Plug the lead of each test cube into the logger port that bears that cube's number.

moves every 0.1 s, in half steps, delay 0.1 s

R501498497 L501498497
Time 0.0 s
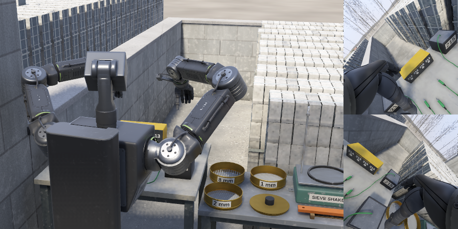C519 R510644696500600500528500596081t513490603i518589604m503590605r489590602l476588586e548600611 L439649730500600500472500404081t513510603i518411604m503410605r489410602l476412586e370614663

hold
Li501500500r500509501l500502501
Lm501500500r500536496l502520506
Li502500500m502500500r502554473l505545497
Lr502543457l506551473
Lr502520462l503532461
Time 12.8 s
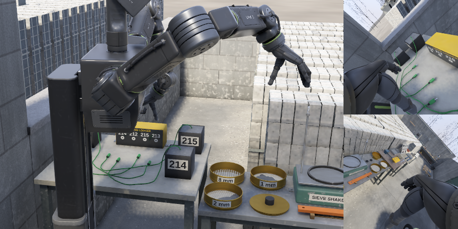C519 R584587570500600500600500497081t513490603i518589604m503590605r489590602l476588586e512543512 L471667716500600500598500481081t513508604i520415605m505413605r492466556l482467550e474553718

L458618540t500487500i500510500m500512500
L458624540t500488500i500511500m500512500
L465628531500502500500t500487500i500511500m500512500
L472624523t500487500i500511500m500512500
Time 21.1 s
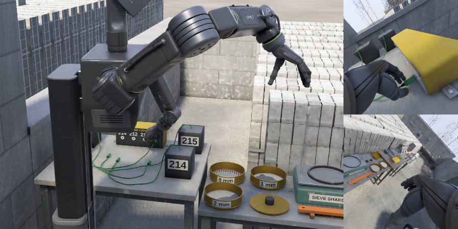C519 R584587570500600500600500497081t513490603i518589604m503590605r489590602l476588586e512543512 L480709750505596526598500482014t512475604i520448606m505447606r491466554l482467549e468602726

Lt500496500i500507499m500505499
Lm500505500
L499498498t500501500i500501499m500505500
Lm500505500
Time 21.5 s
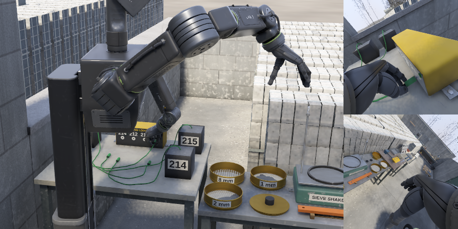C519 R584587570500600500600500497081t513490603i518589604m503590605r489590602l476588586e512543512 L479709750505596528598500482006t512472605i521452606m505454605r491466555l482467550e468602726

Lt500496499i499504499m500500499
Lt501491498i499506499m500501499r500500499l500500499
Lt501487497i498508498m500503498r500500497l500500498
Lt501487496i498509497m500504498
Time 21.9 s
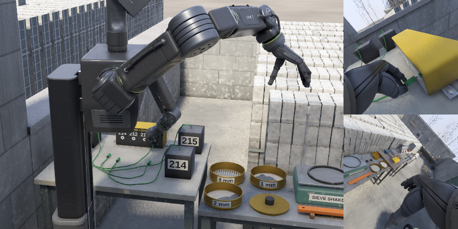C519 R584587570500600500600500497081t513490603i518589604m503590605r489590602l476588586e512543512 L480709749505596528598500482004t512471604i520452606m505455605r491466555l482467550e468602726

Ll501500498
Li498510497m500504498r500500498l501499498
Lt501491498i499508498m500503499r500500498
L498498501r500500498l500500498
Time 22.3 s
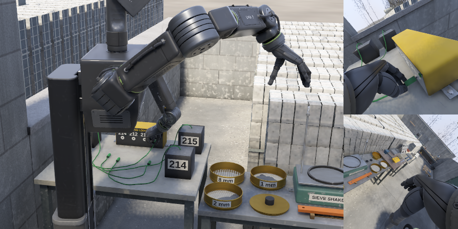C519 R584587570500600500600500497081t513490603i518589604m503590605r489590602l476588586e512543512 L479709749505596528598500482003t512470604i520452606m506456605r491466552l483467547e468602726

L499498503t501491497r500500498l500500498
L502498508t501489496i498510497m499505498r500500498
L503498514t501487496r500499498l500500498
L506498519t502486495i497510496m499506497r500499498l500499498
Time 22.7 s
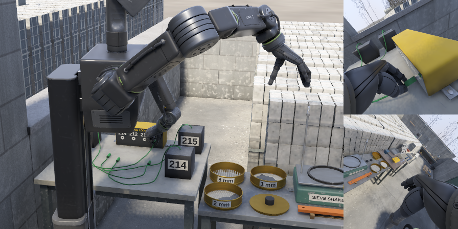C519 R584587570500600500600500497081t513490603i518589604m503590605r489590602l476588586e512543512 L479709750505596527598500482003t512471605i521453607m505456605r492466549l482467545e468602726

L507500524i497510496
L509500527r500499499
L508500530r500499499l500499499
L508500530
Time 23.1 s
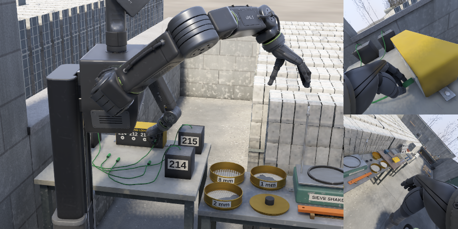C519 R584587569500600500600500497081t513490603i518589604m503590605r489590602l476588586e512543512 L480709752505596527598500482003t506471604i521453607m505456605r492465548l482466543e468603726

hold
hold
hold
L506502515
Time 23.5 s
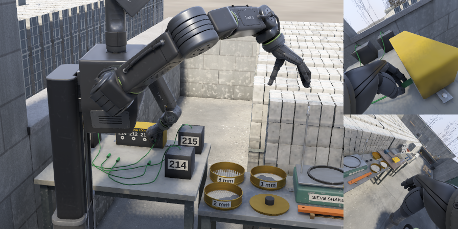C519 R584587569500600500600500497081t513490603i518589604m503590605r489590602l476588586e512543512 L480709753505596527598500482003t505470604i521452607m505455605r492465547l482465542e468603726

hold
L505502513m500506497r500499500
L501500506t508492498i498506497m500502498r500500501l500500501
L497498499t508501501i499497499m501494500r500501505l501502505
L497498499t507508501i500490500m500489500l500501505
Lt507509501i500491499m500488500r500501506l501502505
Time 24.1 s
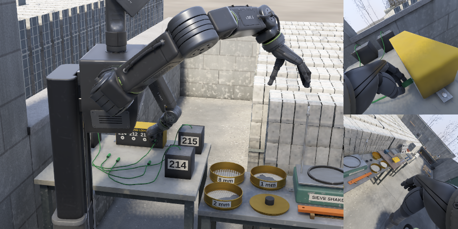C519 R584587569500600500600500497081t513490603i518589604m503590605r489590602l476588586e512543512 L480709753505596527598500482004t505470603i520451606m505454605r492464548l481465543e468603726

Lt506509500m500490500r500501504l500501503
Lt502504500i500498499m500497500
Lt500501500l500500501
Lt499499500r500500501
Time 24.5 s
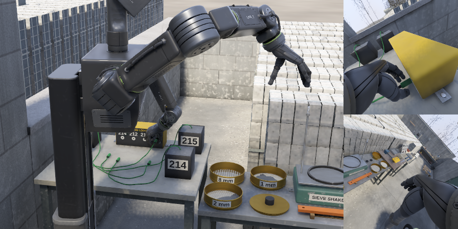C519 R584587571500600500600500497081t513490603i518589604m503590605r489590602l476588586e512543512 L480709753505596528598500482025t514480604i520442605m505441605r492466555l482467549e468602726

hold
L499500498
hold
L498496497
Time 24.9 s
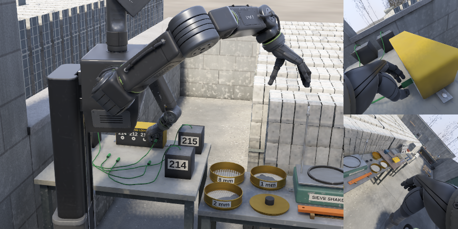C519 R584587570500600500600500497081t513490603i518589604m503590605r489590602l476588586e512543512 L480709753505596528598500482024t513479604i520442605m505442605r492466555l482467550e468602726

L495480487
L493466472
L490460446494502501500
L488464422486502503500
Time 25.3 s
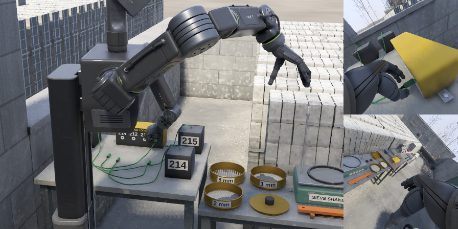C519 R584587570500600500600500497081t513490603i518589604m503590605r489590602l476588586e512543512 L480707752505596528598500482024t513479604i520442605m505442605r492466555l482467550e469599727

L485476400478504506500
L484486387473504506500
L483494381469504506500
L485500380469504506500
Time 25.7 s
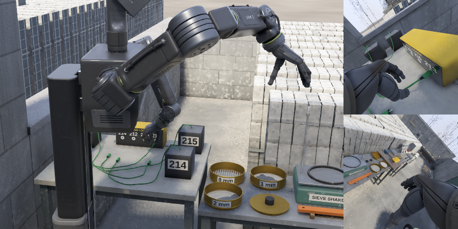C519 R584587570500600500600500497081t513490603i518589604m503590605r489590602l476588586e512543512 L478702737504598518598500480024t513479604i520442605m505442605r492466556l482467550e469593727

L483510385473504506500
L486520395480502505500
L488528415
L491528439494500501500
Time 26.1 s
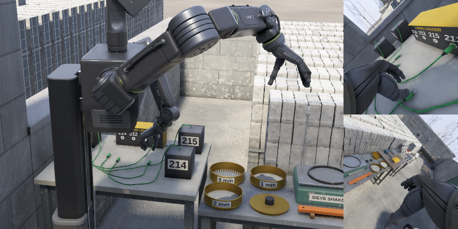C519 R584587570500600500600500497081t513490603i518589604m503590605r489590602l476588586e512543512 L475704717500600503597500478024t513479604i520442605m505442605r492466556l482467550e469595727

L493520463
hold
hold
L499500498
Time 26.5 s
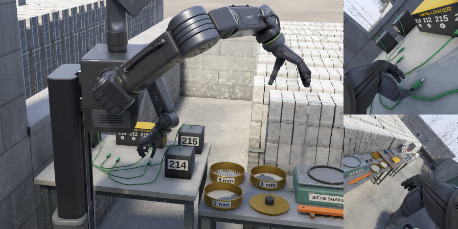C519 R584587570500600500600500497081t513490603i518589604m503590605r489590602l476588586e512543512 L474708709500600500597500478024t513479604i520442605m505442605r492466556l482467550e468601726

hold
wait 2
L500514509
L502530520
L503540521
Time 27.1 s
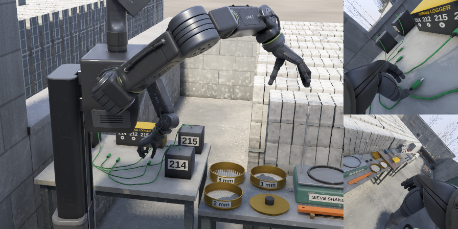C519 R584587570500600500600500497081t513490603i518589604m503590605r489590602l476588586e512543512 L475709710500600500597500477024t513479604i520442605m505442605r492466556l482467550e468602726

L502542515t500498500i500502500m500502500
L500538509t500495500i500504500m500505500
L499534503i500504500
L499522498t500496500i500504500m500505500
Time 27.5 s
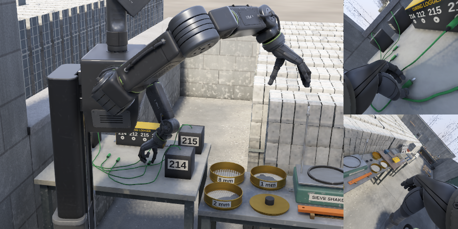C519 R584587570500600500600500497081t513490603i518589604m503590605r489590602l476588586e512543512 L475716713500600500597500478018t513476604i520445605m505445605r492466556l482467550e467608725

Lt500496500i500504500m500505500
Lt500496500i500505500m500505500
L497504499t499496500i500505500m500505500
Lt499500500i499502500m500501500
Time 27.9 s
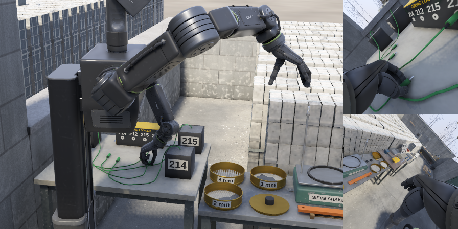C519 R584587570500600500600500497081t513490603i518589604m503590605r489590602l476588586e512543512 L476718713500600500597500478011t514473605i521449605m505450606r492466556l482467550e467611724

Lt500493498i499502499m500503498r500500499
Lt500486495i499504498m500505497r500500497l501500498
Lt501482493i499507497m500507496
Lt501483494
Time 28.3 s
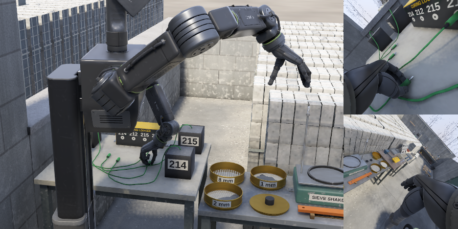C519 R584587570500600500600500497081t513490603i518589604m503590605r489590602l476588586e512543512 L476718713500600500597500477009t513472604i520451605m505451605r492466554l482467549e467611724

Lm499507497r500500498l501500498
Lr500500498
Lr500500498l500500498
Lr500500498l500500498
hold
L496492500r500500498l500499498
L496472500
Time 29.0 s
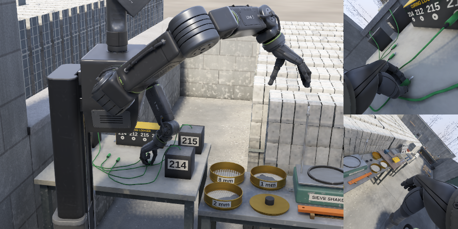C519 R584587570500600500600500497081t513490603i518589604m503590605r489590602l476588586e512543512 L476718713500600500597500477008t513472604i520451605m505451605r492466550l483467545e467611724

L488448511
L475430528r499499499l500499499
L455434551
L439450571500498500500
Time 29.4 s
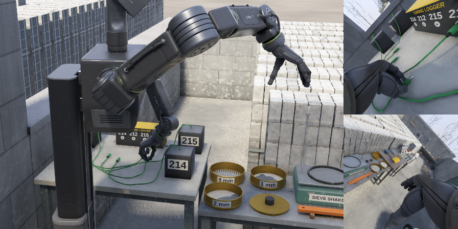C519 R584587570500600500600500497081t513490603i518589604m503590605r489590602l476588586e512543512 L474711715500600500597500477007t513471604i520451605m505451605r492466548l482466544e468603726

L428470587
L423482595i498507498r500499499
L422486597500498500500
L422488597
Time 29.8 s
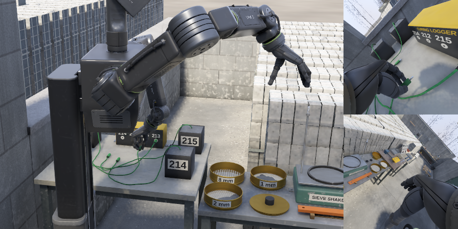C519 R584587570500600500600500497081t513490603i518589604m503590605r489590602l476588586e512543512 L463705728500600500598500478007t513471604i520451605m505451605r491465548l482465543e469590727

L433498593
L455518587
L476528576
L493528561
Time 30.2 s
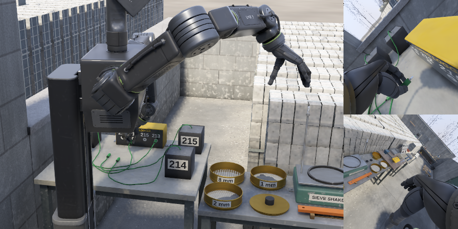C519 R584587570500600500600500497081t513490603i518589604m503590605r489590602l476588586e512543512 L453704743500600499598500479007t513471604i519450605m505452605r491465547l482465543e469588727

L500518541
L501508522
hold
hold
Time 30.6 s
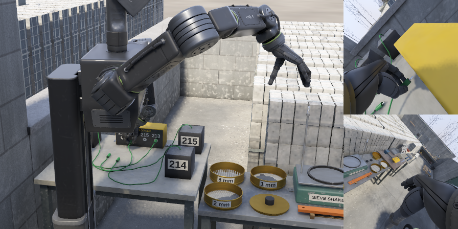C519 R584587570500600500600500497081t513490603i518589604m503590605r489590602l476588586e512543512 L452709753500600499598500479007t513471604i519450605m505452605r491465547l482465543e468594727

hold
hold
hold
hold
L500500504
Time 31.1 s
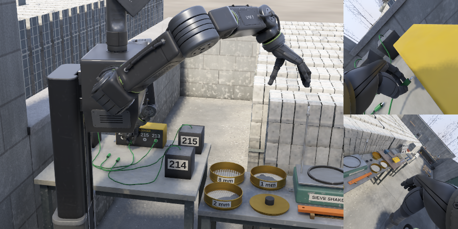C519 R584587570500600500600500497081t513490603i518589604m503590605r489590602l476588586e512543512 L452709753500600500598500479007t513471604i519450605m505452605r491465547l482465543e467594727

L502500512
L504500516
L502498515
L501498513500502500500
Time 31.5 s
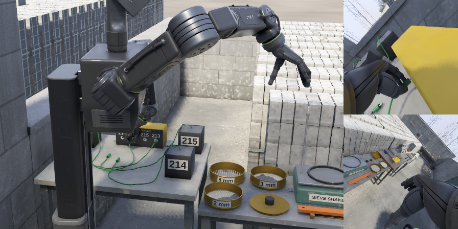C519 R584587570500600500600500497081t513490603i518589604m503590605r489590602l476588586e512543512 L452709755500600500598500479007t513471604i519450605m505452605r491465547l482465543e467595727

L501498513500504500500
hold
L498498505502504499500
hold
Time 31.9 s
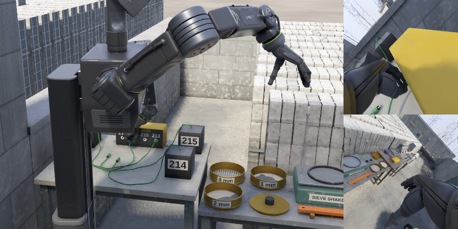C519 R584587570500600500600500497081t513490603i518589604m503590605r489590602l476588586e512543512 L452709757500600499598500478007t512471604i519450605m505451605r491465547l482465543e467596727

hold
hold
hold
L498498492500502500500
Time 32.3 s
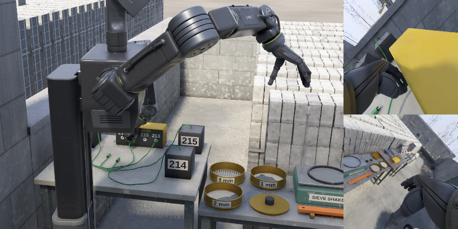C519 R584587570500600500600500497081t513490603i518589604m503590605r489590602l476588586e512543512 L452709757500600500597500477007t512471604i519450605m505451605r491465547l482465543e467596727

L495496482500504500500
L493496476500506500500
L492496474
L494498481
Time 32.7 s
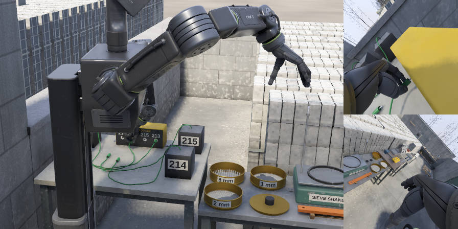C519 R584587570500600500600500497081t513490603i518589604m503590605r489590602l476588586e512543512 L452709756500600500597500475007t513471604i519450605m505452605r491465547l482465543e467594727

L495498487
hold
hold
hold
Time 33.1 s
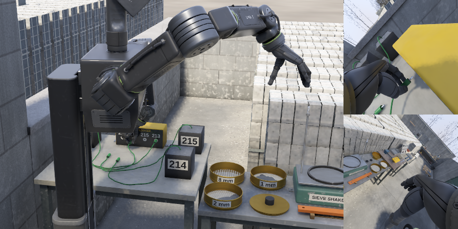C519 R584587570500600500600500497081t513490603i518589604m503590605r489590602l476588586e512543512 L451709753500600500596500474007t513471604i519450605m505452605r491465547l482465543e468594727

hold
hold
hold
L503498505
L505496513
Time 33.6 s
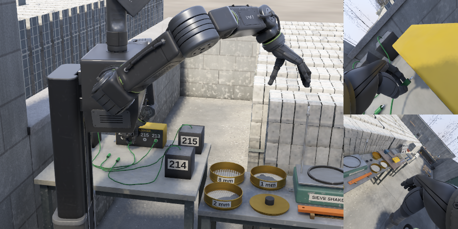C519 R584587570500600500600500497081t513490603i518589604m503590605r489590602l476588586e512543512 L451709753500600500597500474007t513471604i519450605m505452605r491465547l482465543e468594727

L505498518
L504498519t502486495i499508497r500499500l500499500
L502498515500502500500
L499496514
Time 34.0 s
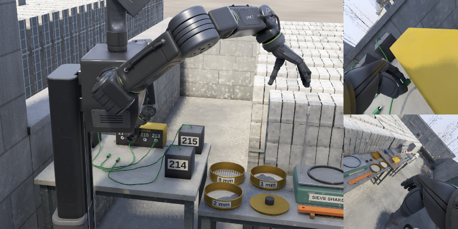C519 R584587570500600500600500497081t513490603i518589604m503590605r489590602l476588586e512543512 L453709756500600500597500474007t513471604i519451605m505452605r492464547l482465543e467594727

hold
L498498504
hold
hold
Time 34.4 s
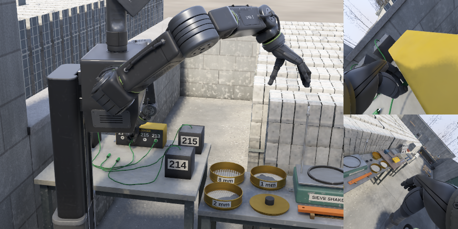C519 R584587570500600500600500497081t513490603i518589604m503590605r489590602l476588586e512543512 L453709758500600499596500473007t513471604i519451605m505452605r492464547l482465543e467595727

L501498506t502482493i499510496m500507497
L501498513t503473487i498514494m500512494
L503498517502502499500t504471486i498515493m500513493
L503498517i498516493m499514493
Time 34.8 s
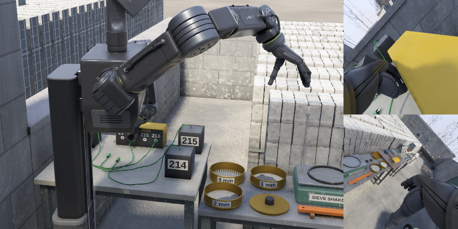C519 R584587570500600500600500497081t513490603i518589604m503590605r489590602l476588586e512543512 L453709758500600499596500473006t513470604i519451605m505452605r492464547l482465543e467595727

L503498514
Lt506470485i496513494m496515492
L504500511i494511495
hold
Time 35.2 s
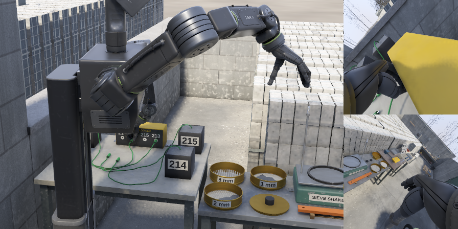C519 R584587569500600500600500497081t513490603i518589604m503590605r489590602l476588586e512543512 L453708760500600500596500473005t510470604i521453604m505453605r492464547l482465543e467596727

Lt509470484i497513494m500512493
Lt510475488i499512495m501509495
L500500504500500500500t505487496i500506498m501505498
L500500500t500501500i501500500m501500500
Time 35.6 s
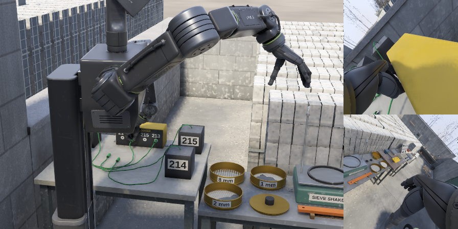C519 R584587570500600500600500497081t513490603i518589604m503590605r489590602l476588586e512543512 L453708760500600500596500472004t510470604i519452605m502453605r492464547l482465543e467595727

L499500498i499499500m500499500
Lt499501500i499499500m500498500
L498500492506498499500t500502500i499498500m500498500
L497502486514496497500t500502500i500497500m500497500
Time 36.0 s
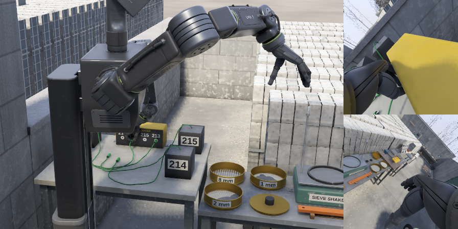C519 R584587570500600500600500497081t513490603i518589604m503590605r489590602l476588586e512543512 L453708760500600500596500473009t508472604i518450605m503451605r492464547l482465543e467595727

L493502476524492493500t502506500i501494500m501494500r500500501l500502502
L490504471530490492500t503504500i501494500r500503503l500501502
L492504470535488492500t503502500i501497500m502496500r500502505l500502504
L493504472535488492500i501500500r500501503l500500503
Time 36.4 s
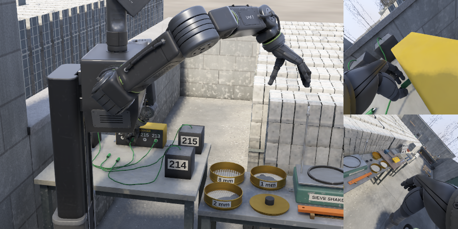C519 R584587570500600500600500497081t513490603i518589604m503590605r489590602l476588586e512543512 L452709758502599511597501476018t510477604i519445605m503446605r492465549l482466544e467594727

L496502477526490492500t501495500i501503500m501504500r500500505l501501505
L498502488516494496500
Li500504500m500504500
Lt500497500i500504500m500505500
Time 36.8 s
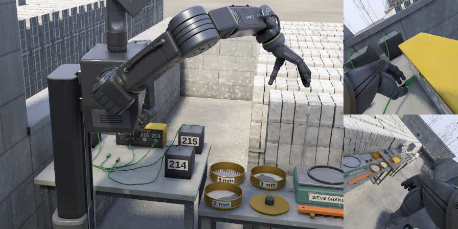C519 R584587570500600500600500497081t513490603i518589604m503590605r489590602l476588586e512543512 L452709755505596527598500482013t512473604i520446605m505449605r492466555l482467550e467595727

Lt500497500i500504500
Lt500497500i500504500m500505500
Lt500496500i500504500m500505500
Lt500501500i500499500m500505500
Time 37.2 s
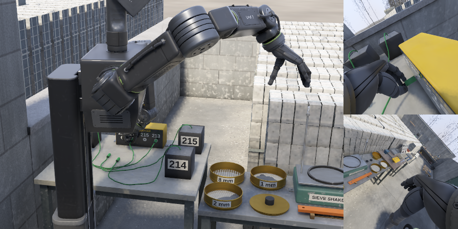C519 R584587570500600500600500497081t513490603i518589604m503590605r489590602l476588586e512543512 L452709755505596528598500482006t512471604i520451605m505454605r492466555l482467550e467596727

Lm500505500
Lm500506500
L497498499m500506499
Lt501494499i499502500m500502498
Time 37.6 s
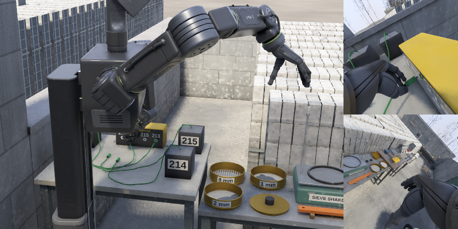C519 R584587570500600500600500497081t513490603i518589604m503590605r489590602l476588586e512543512 L452709755505596528598500482007t512473605i520449605m505458607r492466555l482467550e467596727

Lt501492498i499503499m500502497r500500498l500500498
hold
L498498501t501493498r500500497
L498498505t501493498i500502500m499504498l501500498
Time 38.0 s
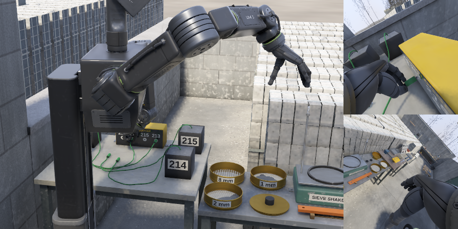C519 R584587570500600500600500497081t513490603i518589604m503590605r489590602l476588586e512543512 L452709755505596528598500482004t512471604i519451605m506457605r492466554l482467549e467595727

L501498511t501492498m499505498r500500498
L503498517t501491497i500503499r500500498l501500498
L505500520t502489497m500506497r500500498l500500498
L507500524t503488497i499504499m500507497r500500498
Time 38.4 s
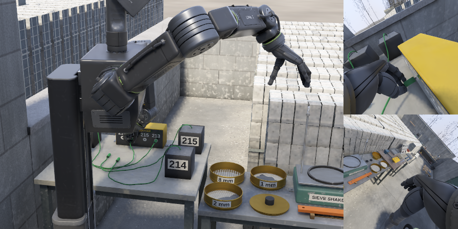C519 R584587570500600500600500497081t513490603i518589604m503590605r489590602l476588586e512543512 L452709756505596528598500482003t510470604i520452605m505457606r492466551l483467546e467596727

L508500526t504488497i499504499r500500498l500500498
L506500527t505488496r500499498l500499498
L506500522t505488496i499506498m499508496
hold
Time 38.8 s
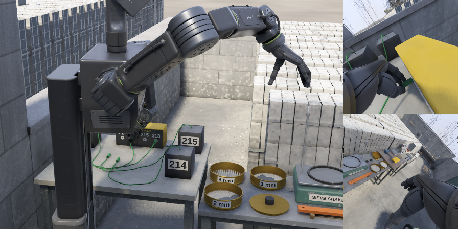C519 R584587569500600500600500497081t513490603i518589604m503590605r489590602l476588586e512543512 L453709758505596527598500482003t506469604i519451605m506456606r492466549l482466544e467596727

hold
Lr500499499l500499499
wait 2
L499498507t504494499i500503499m499504498
L497498499t500501500i500501500m500501500r500501501l500501501
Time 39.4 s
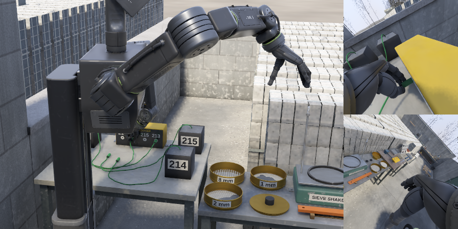C519 R584587569500600500600500497081t513490603i518589604m503590605r489590602l476588586e512543512 L453709758504596527598500482003t506469603i519451605m506456606r492465547l482465543e467597727

L496498498i500499500m500499500
Lt500502500i500498500m500499500
L499498498t500502500i500498500m500498500
Lt500503500i500497500m500497500
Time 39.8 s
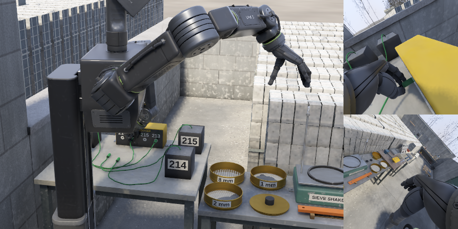C519 R584587570500600500600500497081t513490603i518589604m503590605r489590602l476588586e512543512 L453709758505596528598500482006t506471604i519450605m506455607r492466548l482466544e467596727

Lt503508501i500492500m500487499r500500502l500500501
Lt505506501i500493500m500485498r500502502l501501503
Lt505504500i500497500m499489498r500500505
Lt504501500m499498500r500500503l501502503
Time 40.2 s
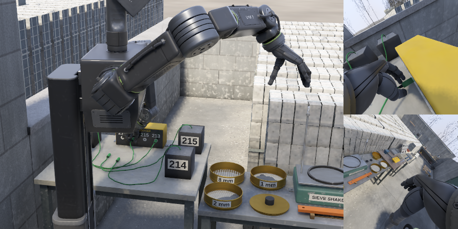C519 R584587570500600500600500497081t513490603i518589604m503590605r489590602l476588586e512543512 L453709758505596528598500482021t508477604i519443605m506444606r492466550l482467545e467596727

L496490493r500500502l500500503
L495474482m500503500r500500502
L487462461496502500500l500499502
L480460436489502501500m500501500
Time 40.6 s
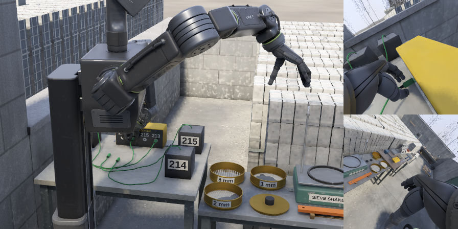C519 R584587570500600500600500497081t513490603i518589604m503590605r489590602l476588586e512543512 L452708757505596528598500482023t512478604i519443605m505442605r492467553l482467549e467594727

L471468413481502504500r499500501
L465480398475502505500
L460490389471502505500
L458498386469502506500
